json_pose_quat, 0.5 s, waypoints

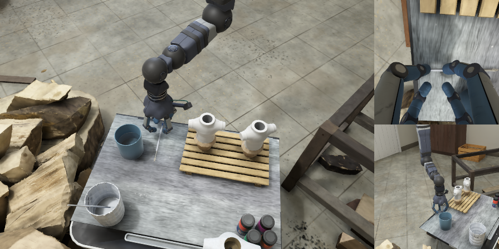R 156 -198 37, 0 0 -100, 49 -87 0, 34, tips 0 -25 146, 25 0 147, 0 25 147, -24 0 147. Base. Camera 745 -207 815, -59 10 -80, 15 99 1
{"arm": {"position": [0.156, -0.198, 0.037], "rotation": [0.000, 0.968, 0.252, 0.000], "gripper": 0.034, "thumb": [0.000, -0.025, 0.146], "index": [0.025, 0.000, 0.147], "middle": [0.000, 0.025, 0.147], "ring": [-0.024, 0.000, 0.147]}, "base": [0.000, 0.000, 0.000]}

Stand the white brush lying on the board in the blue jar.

{"arm": {"position": [0.156, -0.197, 0.013], "rotation": [0.001, 0.967, 0.253, 0.001], "index": [0.026, 0.000, 0.147], "ring": [-0.025, 0.000, 0.147]}}
